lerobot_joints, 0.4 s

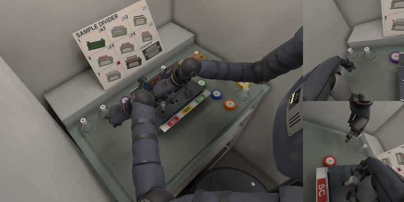R joints 13 22 -27 111 21 -74 10, 495 -123 133, 0 0 -100, 91 42 0, 10, tips 18 29 107, 18 63 108, 6 45 62, -11 43 55, -22 42 51. L joints 55 15 -74 81 20 -76 84, 613 15 148, 4 -13 -99, -97 -26 0, 68, tips 15 -5 124, 24 -88 125, 6 -88 125, -10 -40 66, -21 -39 60. Torso joints 832. Base. Camera 294 348 836, 29 -53 -80, -91 -40 -6
{"right_j1.pos": 13.3, "right_j2.pos": 22.3, "right_j3.pos": -27.5, "right_j4.pos": 111.0, "right_j5.pos": 21.3, "right_j6.pos": -74.3, "right_j7.pos": 9.7, "right_grip.pos": 10, "right_thumb_x.pos": 17.6, "right_thumb_y.pos": 29.1, "right_thumb_z.pos": 106.5, "right_index_x.pos": 17.6, "right_index_y.pos": 63.2, "right_index_z.pos": 108.1, "right_middle_x.pos": 6.4, "right_middle_y.pos": 45.1, "right_middle_z.pos": 62.4, "right_ring_x.pos": -10.5, "right_ring_y.pos": 42.6, "right_ring_z.pos": 55.5, "right_little_x.pos": -22.3, "right_little_y.pos": 42.1, "right_little_z.pos": 50.5, "left_j1.pos": 54.7, "left_j2.pos": 14.8, "left_j3.pos": -73.6, "left_j4.pos": 81.3, "left_j5.pos": 20.3, "left_j6.pos": -75.9, "left_j7.pos": 83.5, "left_grip.pos": 71, "left_thumb_x.pos": 14.8, "left_thumb_y.pos": -5.1, "left_thumb_z.pos": 124.2, "left_index_x.pos": 23.6, "left_index_y.pos": -88.0, "left_index_z.pos": 125.2, "left_middle_x.pos": 6.4, "left_middle_y.pos": -88.3, "left_middle_z.pos": 125.3, "left_ring_x.pos": -9.8, "left_ring_y.pos": -39.9, "left_ring_z.pos": 66.1, "left_little_x.pos": -21.3, "left_little_y.pos": -39.2, "left_little_z.pos": 59.8, "t1.pos": 831.6, "forward.pos": 0.0, "left.pos": 0.0, "turn_left.pos": 0.0}

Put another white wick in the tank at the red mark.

{"right_j1.pos": 13.2, "right_j2.pos": 22.2, "right_j3.pos": -27.7, "right_j4.pos": 110.4, "right_j5.pos": 21.5, "right_j6.pos": -73.5, "right_j7.pos": 9.4, "right_grip.pos": 0, "right_thumb_x.pos": 17.5, "right_thumb_y.pos": 33.6, "right_thumb_z.pos": 104.2, "right_index_x.pos": 19.0, "right_index_y.pos": 56.1, "right_index_z.pos": 104.4, "right_middle_x.pos": 6.4, "right_middle_y.pos": 44.3, "right_middle_z.pos": 63.1, "right_ring_x.pos": -10.8, "right_ring_y.pos": 42.8, "right_ring_z.pos": 55.3, "right_little_x.pos": -21.9, "right_little_y.pos": 42.1, "right_little_z.pos": 50.4, "left_j1.pos": 54.7, "left_j2.pos": 14.8, "left_j3.pos": -73.6, "left_j4.pos": 81.3, "left_j5.pos": 20.3, "left_j6.pos": -75.9, "left_j7.pos": 83.5, "left_grip.pos": 70, "left_thumb_x.pos": 14.6, "left_thumb_y.pos": -5.6, "left_thumb_z.pos": 123.9, "left_index_x.pos": 23.7, "left_index_y.pos": -87.9, "left_index_z.pos": 125.2, "left_middle_x.pos": 6.5, "left_middle_y.pos": -88.4, "left_middle_z.pos": 124.8, "left_ring_x.pos": -9.9, "left_ring_y.pos": -39.7, "left_ring_z.pos": 65.7, "left_little_x.pos": -21.1, "left_little_y.pos": -39.2, "left_little_z.pos": 59.8, "t1.pos": 831.6, "forward.pos": -0.1, "left.pos": 0.0, "turn_left.pos": 0.0}
